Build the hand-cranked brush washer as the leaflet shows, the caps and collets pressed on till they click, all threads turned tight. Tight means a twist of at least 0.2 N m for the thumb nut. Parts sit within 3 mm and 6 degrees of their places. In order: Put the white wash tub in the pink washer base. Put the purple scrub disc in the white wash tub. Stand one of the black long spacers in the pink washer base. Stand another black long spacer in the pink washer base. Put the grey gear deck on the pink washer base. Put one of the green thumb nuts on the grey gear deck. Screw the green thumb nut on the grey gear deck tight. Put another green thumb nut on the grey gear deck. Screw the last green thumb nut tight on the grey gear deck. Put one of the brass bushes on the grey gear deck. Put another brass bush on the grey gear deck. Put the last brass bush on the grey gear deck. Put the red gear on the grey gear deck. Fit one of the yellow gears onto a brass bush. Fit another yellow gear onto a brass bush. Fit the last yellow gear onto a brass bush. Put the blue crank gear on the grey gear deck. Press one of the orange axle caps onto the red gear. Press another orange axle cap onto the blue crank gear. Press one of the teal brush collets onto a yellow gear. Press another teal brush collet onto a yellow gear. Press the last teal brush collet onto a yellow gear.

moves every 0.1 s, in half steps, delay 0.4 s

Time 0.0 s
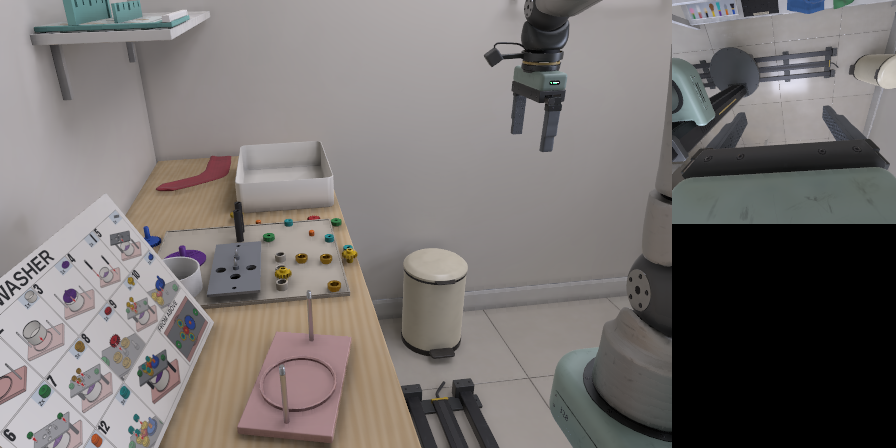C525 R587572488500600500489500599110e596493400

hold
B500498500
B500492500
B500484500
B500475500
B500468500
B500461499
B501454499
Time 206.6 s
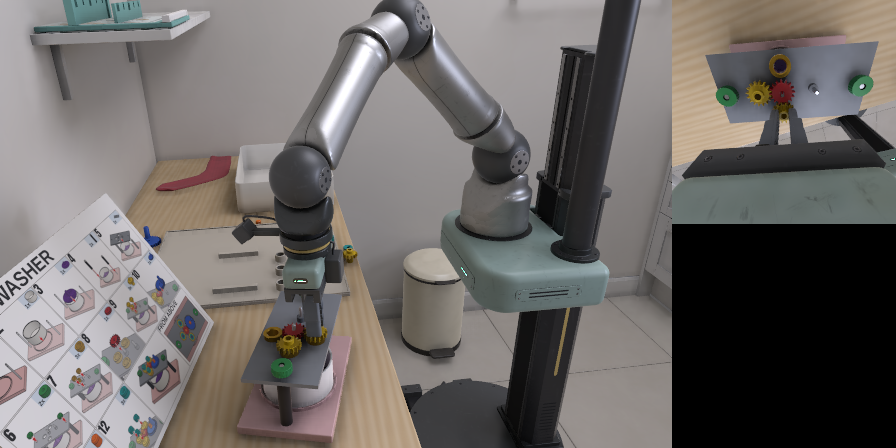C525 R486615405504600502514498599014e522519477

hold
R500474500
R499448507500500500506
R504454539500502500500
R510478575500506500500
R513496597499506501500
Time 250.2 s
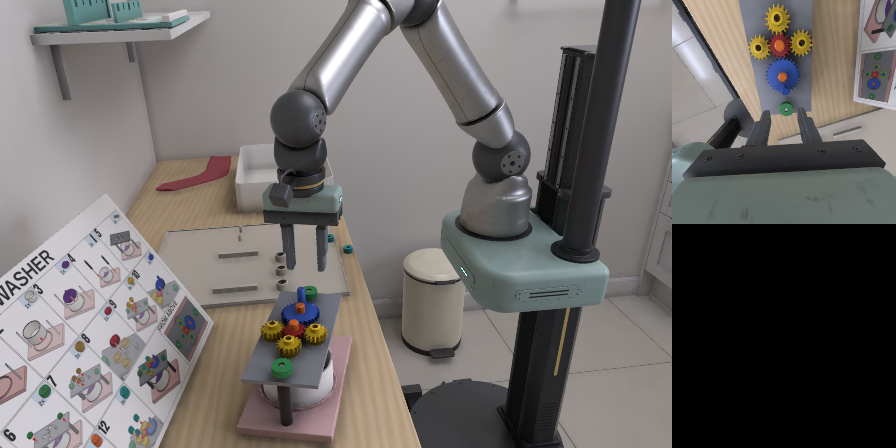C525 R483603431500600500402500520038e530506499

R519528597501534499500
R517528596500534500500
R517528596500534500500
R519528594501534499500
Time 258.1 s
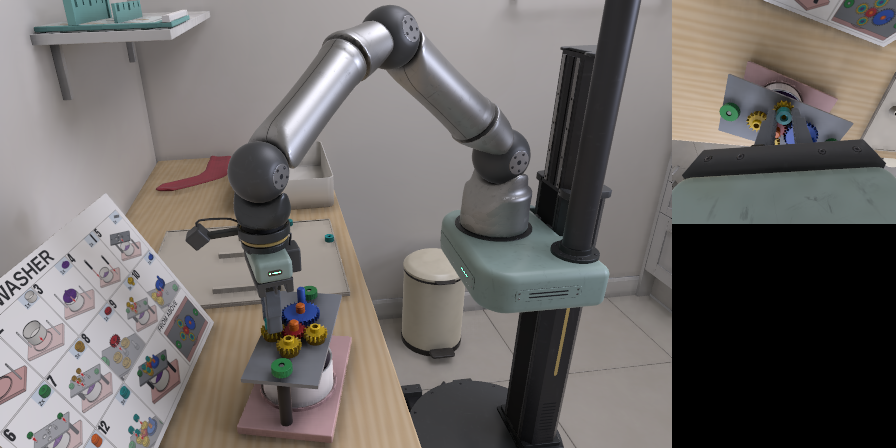C525 R470614407500600500469500595021e518523477

hold
R501528501
hold
hold
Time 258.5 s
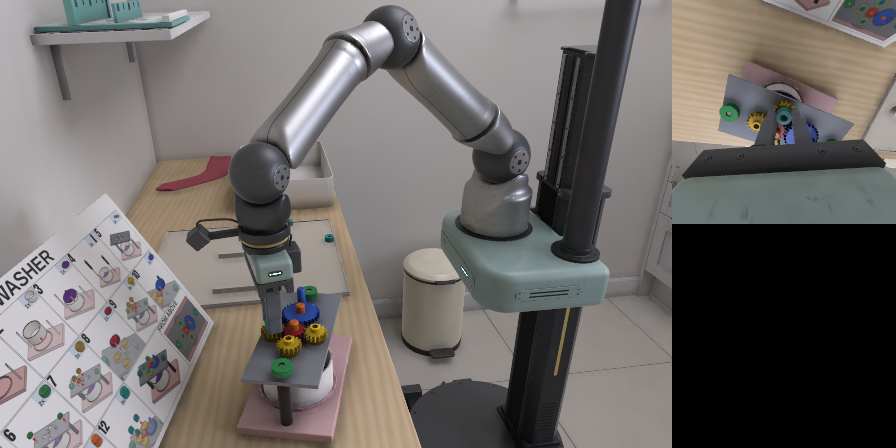C525 R470614407499600499469500595021e518523477

hold
R501510501
R501496501
R501494501
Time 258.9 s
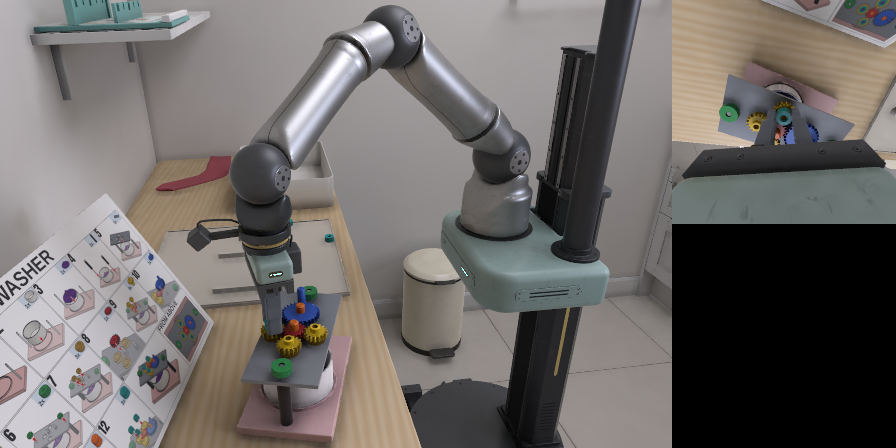C525 R470615407499600499469500595022e518523477

hold
hold
hold
R500502500
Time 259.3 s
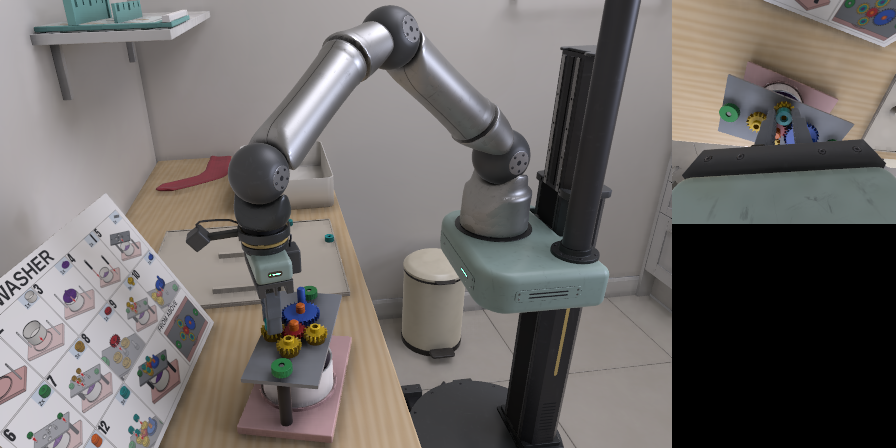C525 R470614407499600500469500595021e518523477

R500504500
R500504500
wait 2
R500500500500500500510
R500500500500500500509
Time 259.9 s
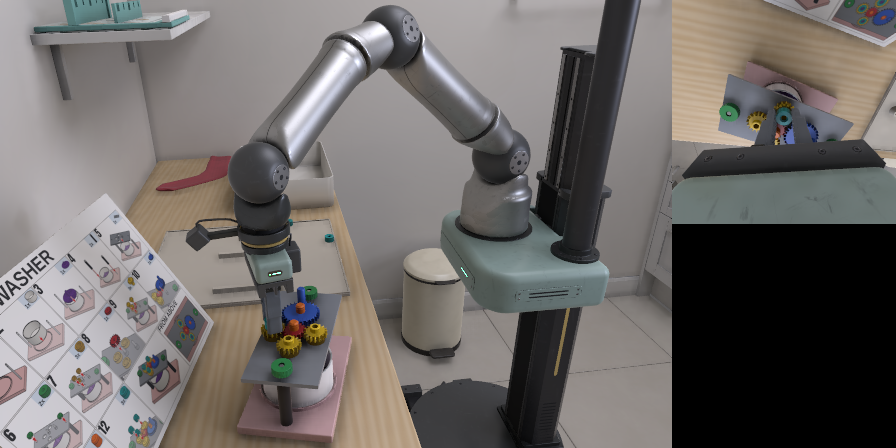C525 R470615407500600500469500595021e518523477

hold
hold
hold
hold
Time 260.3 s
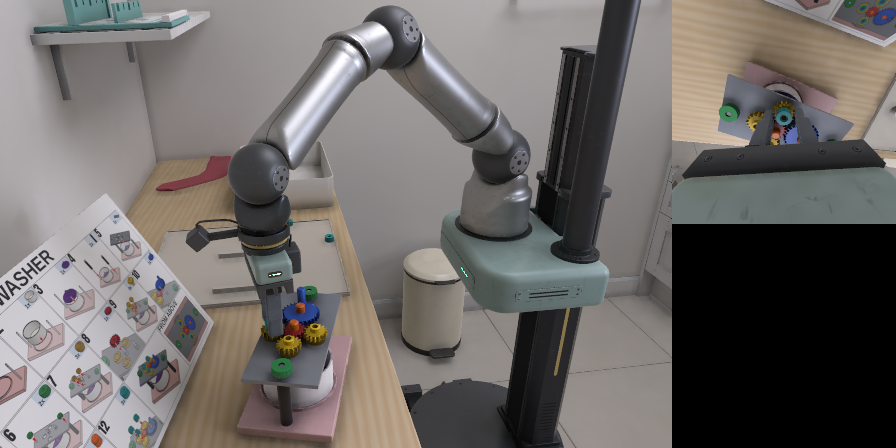C525 R470615407500600500469500595031e518523477

hold
R500472500
R500442503500500500508
R502422513500502500500
R504424528500504500500
R508452562500506500500
R514488593
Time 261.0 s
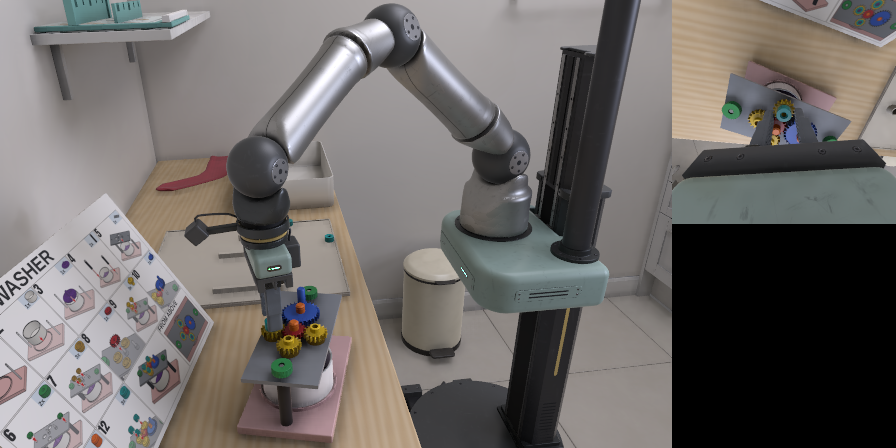C525 R470610407500600500469500595030e519522477

R515512604500504500500
R516522606500506500500
R515528604
R515528604501504499500e526474552
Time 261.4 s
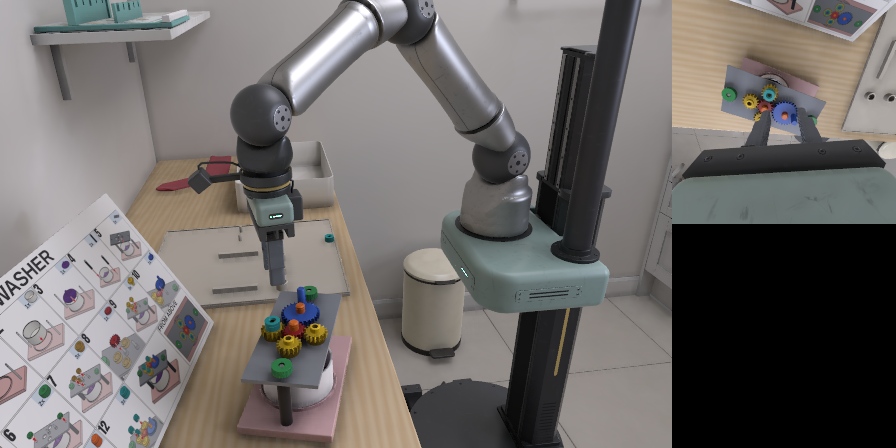C525 R472598418499600500472500596038e525514484

R515528604501506499500
R515528604
R516528603500504500500
R515528604500506500500
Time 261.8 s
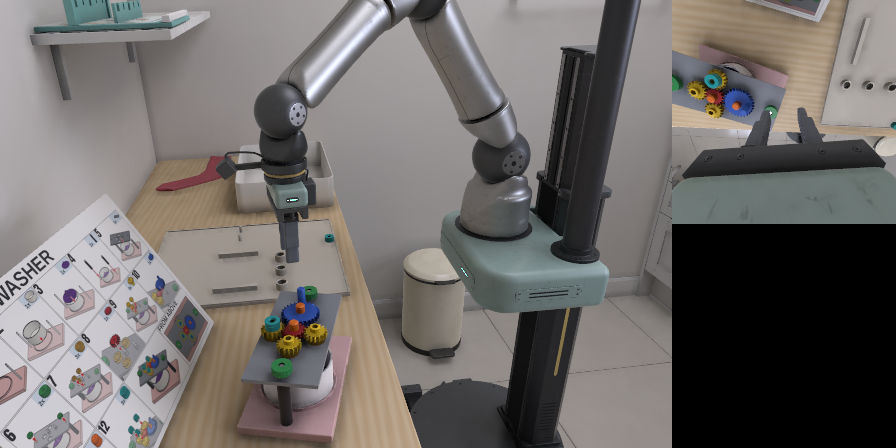C525 R476603441499600500475500597038e533505497

R515528604
R515528604501504499500
R515528604501506499500
R515528604
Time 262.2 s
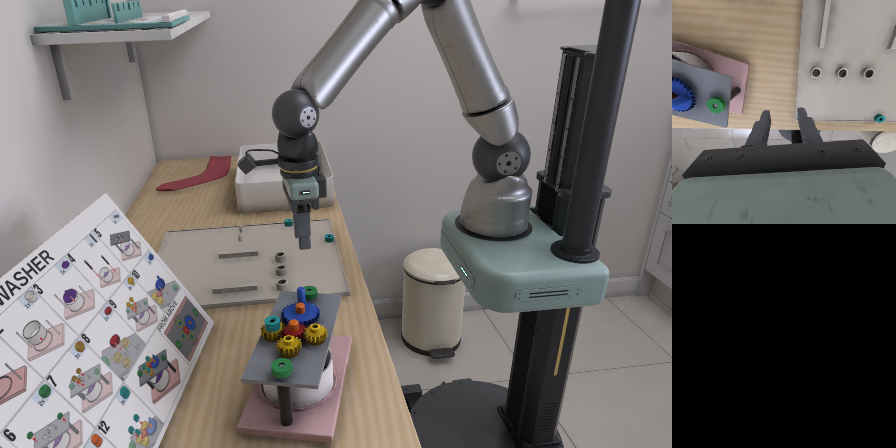C525 R479609464499600499478500598038e540500507

R516528603500504500500
R516528603500506500500
R515528604
R515528604501504499500
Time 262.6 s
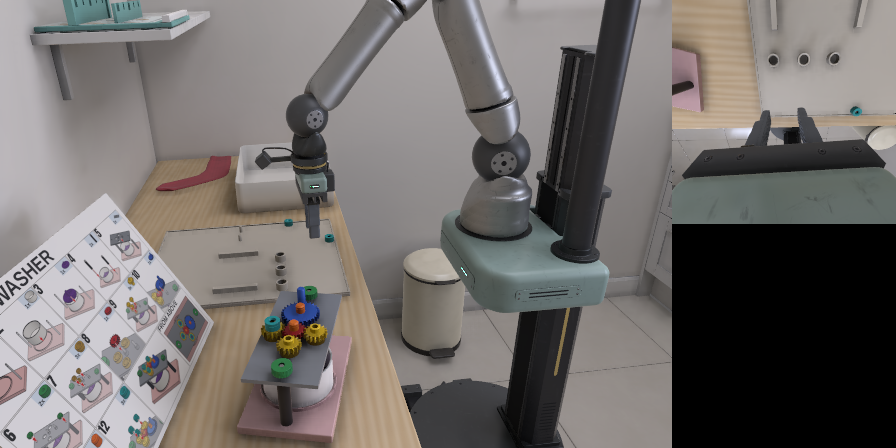C525 R483615488500600500482500598038e545497513

R515530601501506499500
R513534594501506501500
R509542569e480516539
R507548542
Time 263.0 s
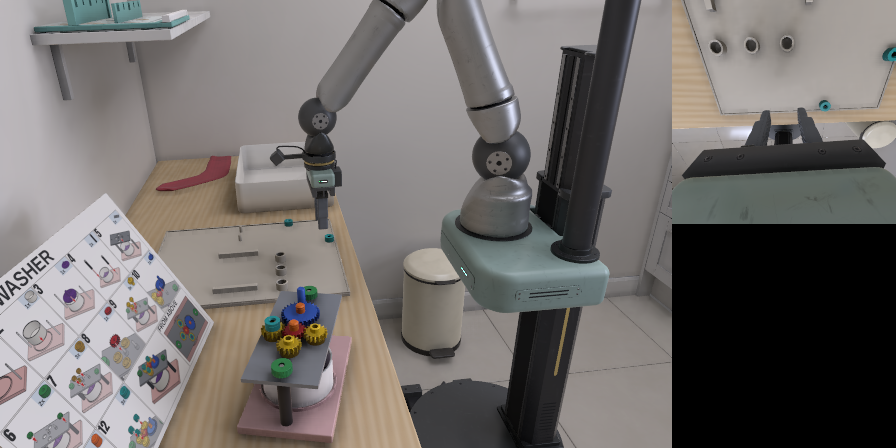C525 R487622511500600499485501599038e548497520

R502544521
R500532506
R499516499
hold
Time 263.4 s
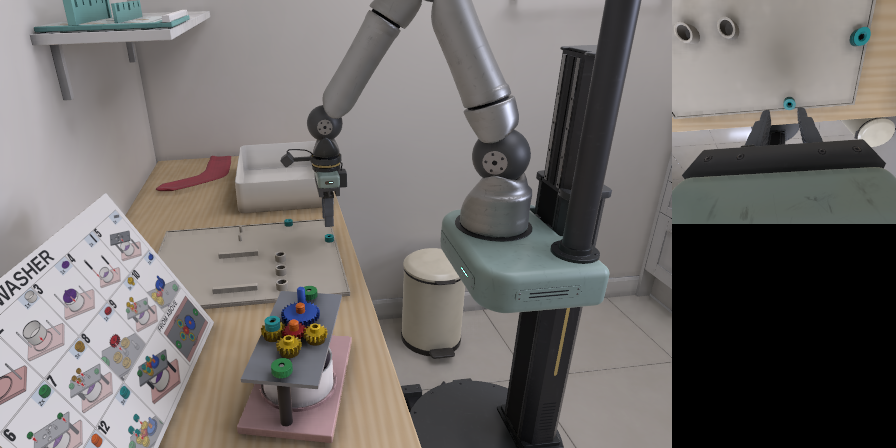C525 R489631529500600500488500599038e545499528

R500500500
hold
R500502500
R500512500
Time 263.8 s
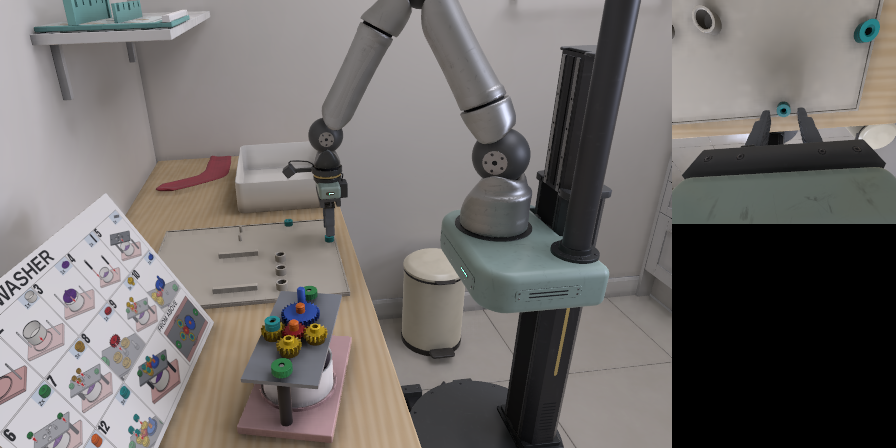C525 R489636531500600500488500599038e540502531

R501522499
R501524499
R500522500
hold
R500504500
hold
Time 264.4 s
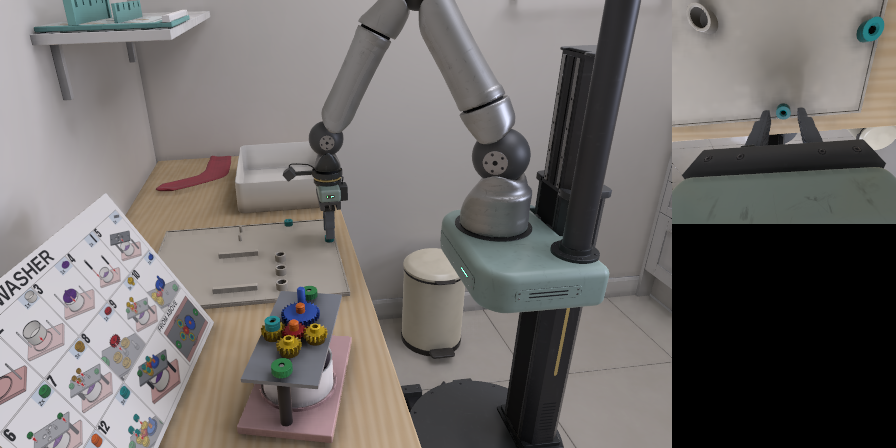C525 R490639531500600500488500599038e537503531

R500500500500500500462
hold
hold
hold
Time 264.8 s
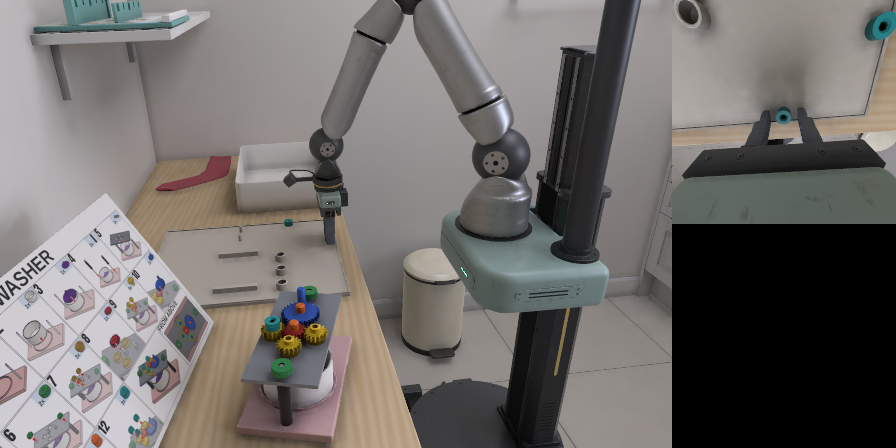C525 R490642531500600500488500599038e535505532

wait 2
R500472500
R498444496
R500436470
R498442441
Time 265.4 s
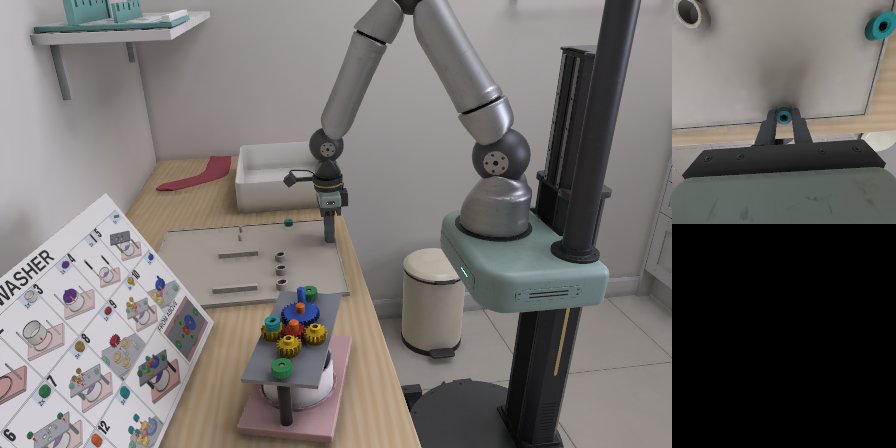C525 R490642531500600500488500599022e535505532

R499452417
R498464402
R498470397
R498472397
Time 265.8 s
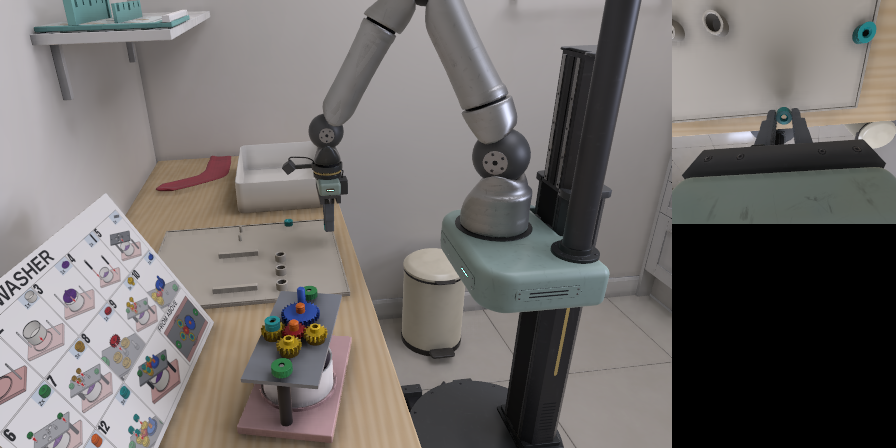C525 R489632528500600500488500599022e543500528

R498474397
R498474394
R497472395
R498472397
